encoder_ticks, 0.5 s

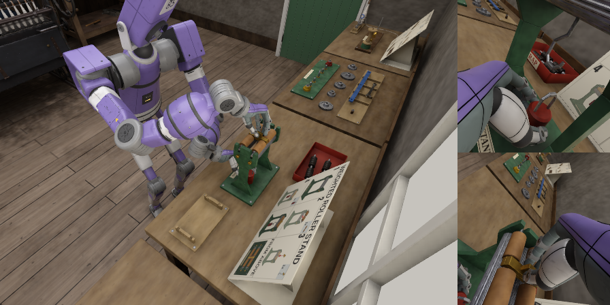R joints 110 9 -56 77 -99 74 139, 584 113 257, 35 12 -93, -10 99 9, 4, tips 15 36 125, 22 54 126, 4 57 125, -12 49 122. L joints 58 6 -49 97 -41 -101 143, 589 85 54, 85 -3 -53, -3 -100 0, 31, tips 15 -23 124, 21 -69 125, 4 -70 125, -13 -65 122. Torso joints 379. Base. Camera 955 -413 835, -47 49 -73, 70 72 3
3305,2155,1415,2920,919,2884,3626,4,15,36,125,22,54,126,4,57,125,-12,49,122,2706,2120,1486,3151,1581,894,3677,31,15,-23,124,21,-69,125,4,-70,125,-13,-65,122,379,0,0,2048

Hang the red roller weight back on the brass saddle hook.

3307,2155,1416,2921,920,2886,3627,0,17,45,122,20,45,122,4,55,124,-13,49,122,2736,2121,1492,3202,1592,846,3627,15,17,-45,118,21,-54,122,4,-63,123,-12,-60,120,378,0,0,2048
